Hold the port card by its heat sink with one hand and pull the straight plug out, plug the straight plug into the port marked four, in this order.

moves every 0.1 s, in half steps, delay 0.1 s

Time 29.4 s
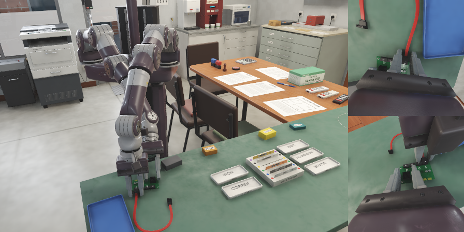C527 R479645417511555417401499487031e440570509 L467648404503599483401500486024e476553471

R498496499500500500469 L499496502500500500476
L500498503
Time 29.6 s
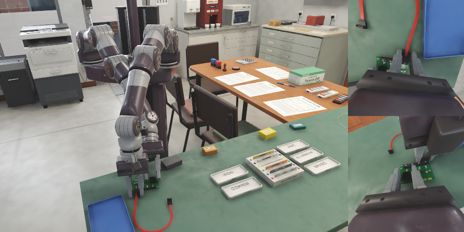C527 R479645417511555417401499487031e440571509 L467648404503599483401500486024e476553472

R497498503
hold
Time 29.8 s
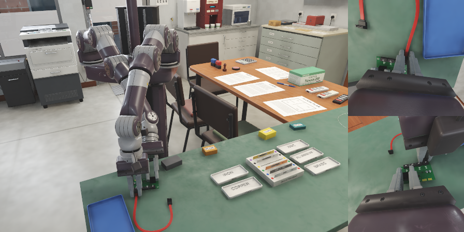C527 R479645417511555417401499487019e440571509 L467648404502599484401500486013e476553472

R497498503
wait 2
R497500503 L500498497498498499500
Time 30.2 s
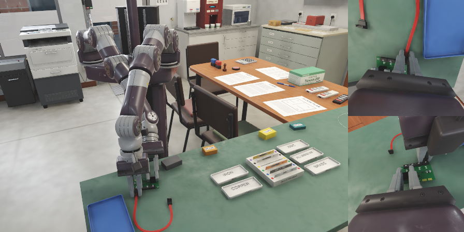C527 R479645417511555417401499486019e440571509 L467648404502599484401500486013e476553472

R497502503 L501496493496494499500
L502496488493492499500
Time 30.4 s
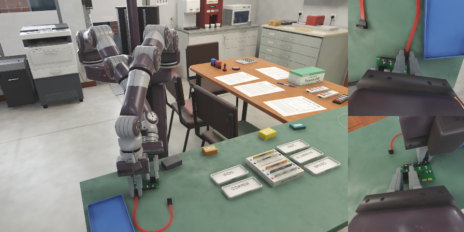C527 R480645417511555417401499486019e440571509 L467648404503599484401500485013e476554472

L501496486491492498500
R497502507502502501500 L501496483491492498500
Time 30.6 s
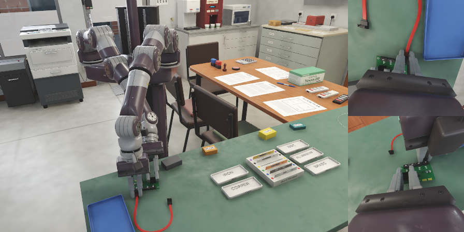C527 R480645416512554417401499485019e439571509 L467648403504598482402500482013e476554472

L501496483493494499500
R497502510 L500496482490494500500
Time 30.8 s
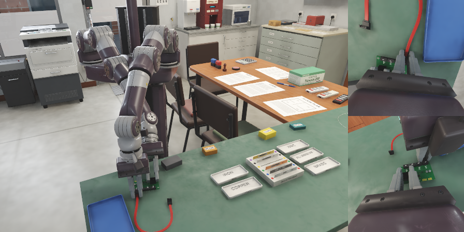C527 R480645416512554417401499485019e439572509 L467647402505598481402501479013e475554472

L500494482490494500500
L500496490493494499500
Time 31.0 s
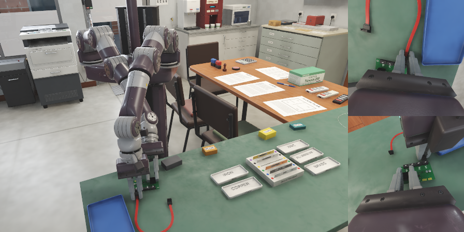C527 R479645417511554417401499486019e440571509 L468647400506597478403500477013e475555472

L502494491493494499500
L500496497
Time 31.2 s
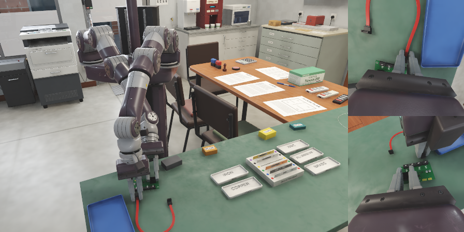C527 R479645417511555417401499486019e440571509 L468647399506597476403500475013e475555472

L499498502500498500500
L499498502
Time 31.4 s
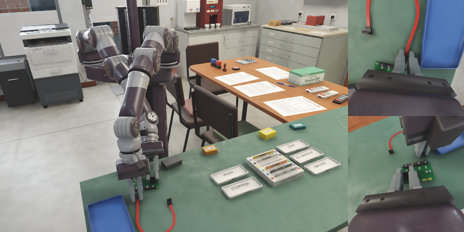C527 R479645417511555417401499486019e440571509 L468647398507597475403500474013e475555472

hold
hold
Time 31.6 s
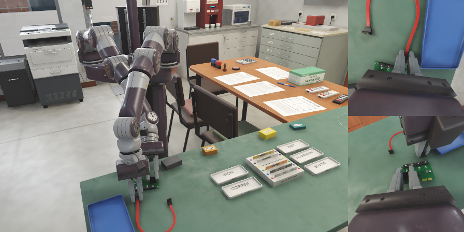C527 R479645417511555417401499486019e440571509 L468647398507597475404500473013e475556472

L506498505500502500500
L516498508503504500500
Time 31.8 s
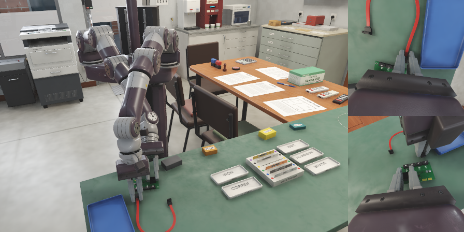C527 R479645417511555417401499486019e440571509 L468647398507597475404500474013e475556472

L532496511506506499500
L545498514507510501500
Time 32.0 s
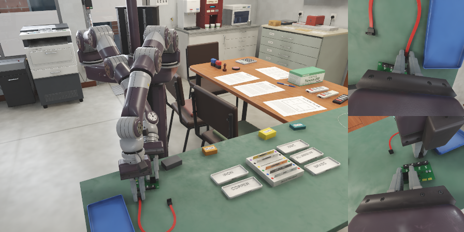C527 R479645417511555417401499486019e440571509 L471647399506597477403500475013e476555471

L549498516507512501500
L544498515507510501500
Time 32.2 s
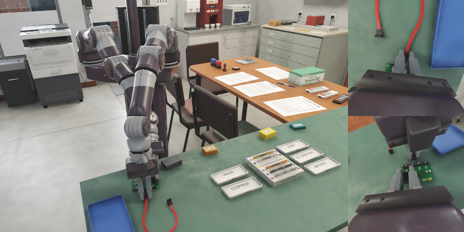C527 R479645417511555417401499486019e440571509 L476647401505598479402500480013e480554471

L527498514506506499500
L510498513503502500500
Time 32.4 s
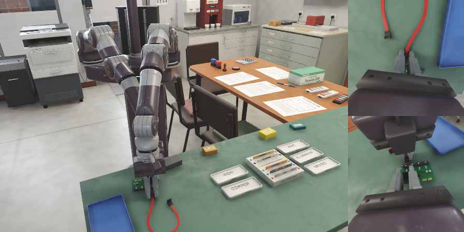C527 R479645417511555417401499487019e440571509 L481647402503598481401500483013e483552471

L501500511
hold
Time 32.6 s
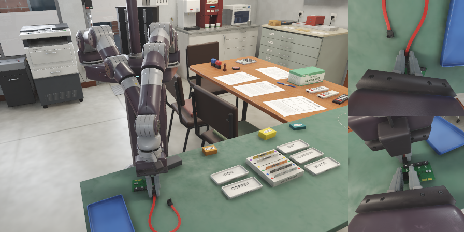C527 R479645417511555417401499486019e440571509 L481647403503598482401500484013e484551471

hold
hold
hold
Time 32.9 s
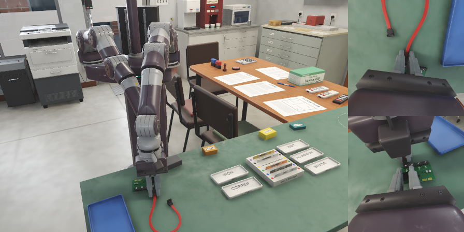C527 R479645417511555417401499486019e440571509 L481647403503598482401500483013e484551471

L497498503500502500500
L496498505502502501500
L496498505
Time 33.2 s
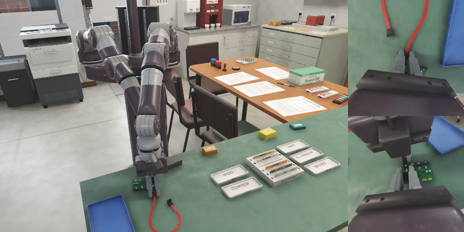C527 R479645417511555417401499486019e440571509 L481647403503598482401500484013e484551471

hold
R497500503 L498498506
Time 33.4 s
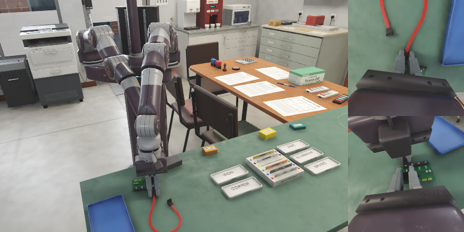C527 R479645417511555417401499486019e440571509 L481647404503598483401500484013e484551471

R497500503500500500500 L498498509
R498500499 L497496510
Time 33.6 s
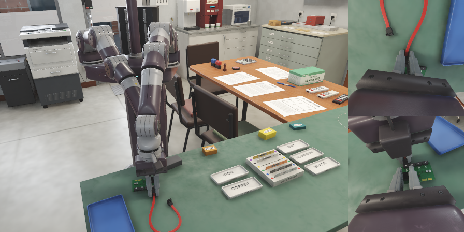C527 R479645417511555417401499486019e440571509 L481648404503599483401500484013e484551471

R498500496 L497498513503500500500
R499500494497500500500 L497498516506500499500
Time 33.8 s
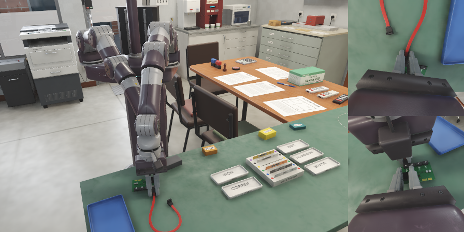C527 R479645417511555417401499487019e440571509 L481647404503598482401500484013e484550471

R500500490 L496500520507500501500
R500500487496498499500 L496500520
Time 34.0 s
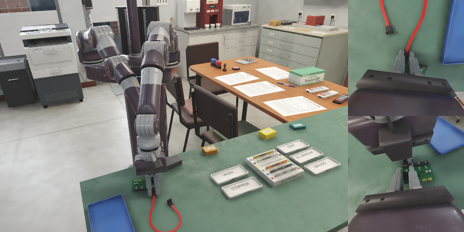C527 R480645417510554417401498487019e440571509 L481647405503598482401500485013e484550471

L497500523507500501500
R499500489
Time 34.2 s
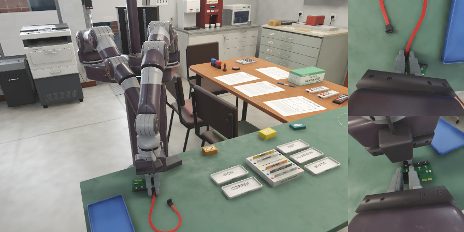C527 R480645416511554416401498486019e440572509 L481647405503598482401500485013e484550471

hold
R498500496500500500500 L497500516
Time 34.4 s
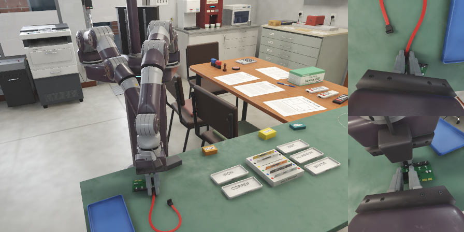C527 R480645416511553416401499486019e440572509 L481647405503598482401500485013e484549471

R497500503503500500500 L497500510504500501500
R498500506 L499498504500500500500
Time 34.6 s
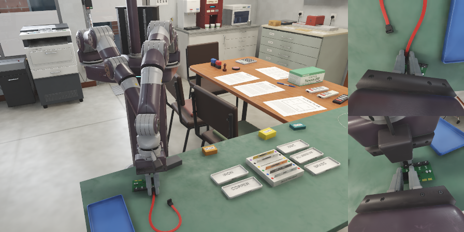C527 R480645417511554417401499486019e440572509 L480647406503599483401500485013e484550471

R498502509502500501500 L499498502
L500498500
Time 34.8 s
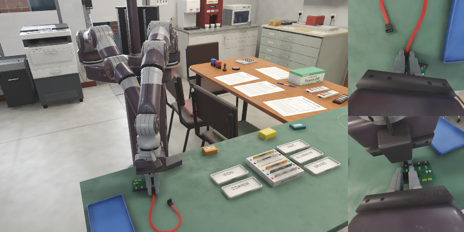C527 R480645417511555417401499486019e440571509 L480648406502599483401500485013e484549471

R497502507
hold
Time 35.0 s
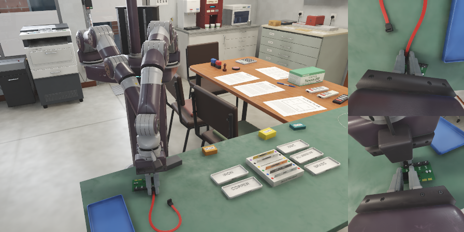C527 R479645417511555417401498486019e440571509 L480648406502599484401500485013e484550471

hold
R498500506
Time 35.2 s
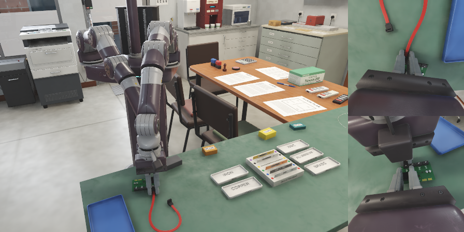C527 R479645417511555417401498486019e440571509 L480648406502599484401500485013e484550471

R497498503500500500512 L500498500498500499511
hold
L499498502
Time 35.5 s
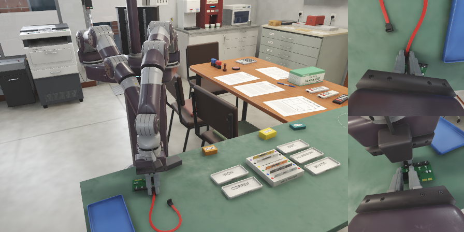C527 R479645417511555417401499486021e440571509 L480648406503599484401500485018e484550471

hold
R499494504 L497494503
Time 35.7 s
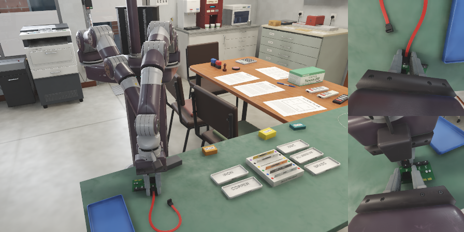C527 R479645417511555417401498486031e440571509 L481648406503599484401500485024e483550471

R497488513 L499486504
R497480523500500500503 L499476504
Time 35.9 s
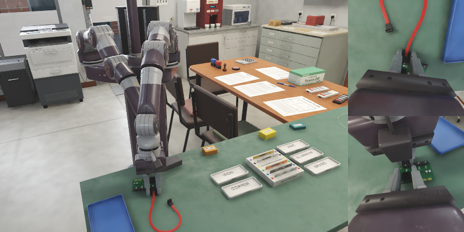C527 R479645417511555417401498486031e440571509 L480647406503599483401500485024e483549471

R495466535 L499464507
R493452546500502500508 L498454509500500500506
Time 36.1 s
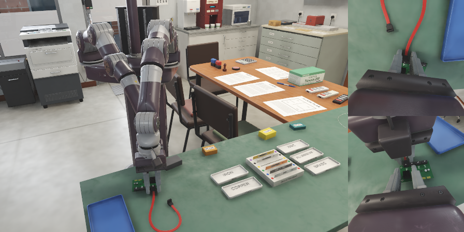C527 R479643419511555417401499486032e439568511 L480645406503599483401500485024e483547472

R493440553e499422527 L498440512e502480504
R491436555500500500503 L498426512500500500504
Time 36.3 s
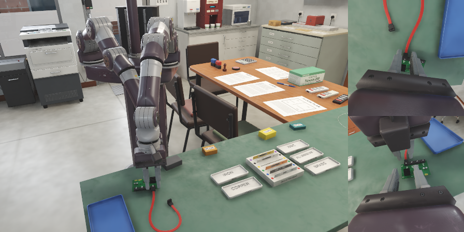C527 R479638424511555417401499486040e439561514 L480641407503599483401500485030e483542473

R493448543 L498422512
R494466529 L497428510
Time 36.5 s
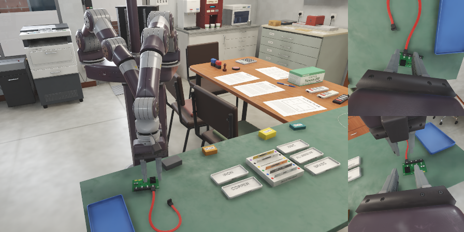C527 R478631430511554417401499486043e438552517 L480633408503599483401500485034e484537476

R496482515 L497444507
L498466506
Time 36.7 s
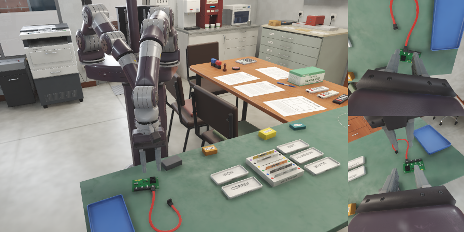C527 R477627433511554417401499486043e437548519 L480625409503598483401500485034e484531477

L499484504
L499492502500500500503
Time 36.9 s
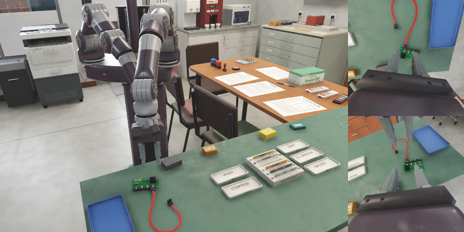C527 R477627434511555417401499486043e437547520 L480621409503599483401500485034e484528478

hold
hold
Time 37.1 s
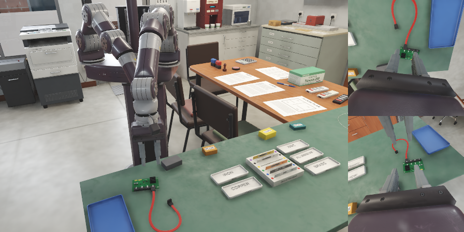C527 R477627434511555417401499486043e437547520 L480620409503599483401500485037e484528479

hold
hold
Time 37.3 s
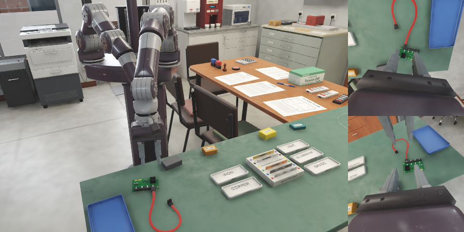C527 R477627434511555417401499486043e437547520 L480620409503599483401500485037e484528479

hold
hold
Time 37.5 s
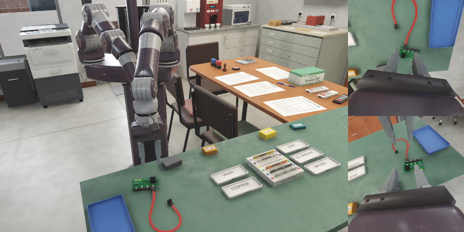C527 R477627434511555417401499486043e437547520 L480620409503599483401500485037e484528479

hold
hold
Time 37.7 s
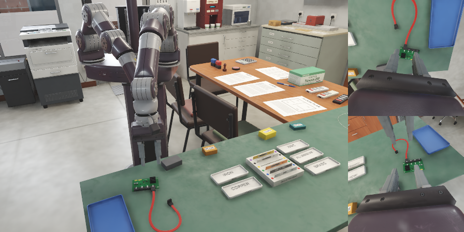C527 R477627434511555417401499486043e437547520 L480620409503599483401500485037e484528479

hold
hold
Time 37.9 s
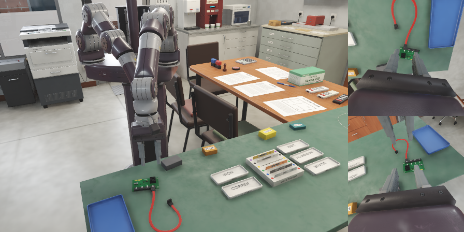C527 R477627434511555417401499486043e437547520 L480620409503599483401500485037e484528479

done
